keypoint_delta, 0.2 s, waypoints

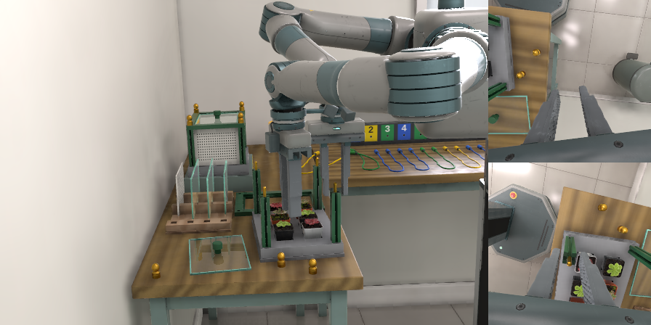R 194 421 1331, 0 100 0, -100 0 -6, 33. L 77 393 1135, 0 100 1, 24 1 -97, 33. Base. Camera 586, -1 25 97, 100 5 0

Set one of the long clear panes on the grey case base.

R486448516499500501499500501 L500500500 B500500500
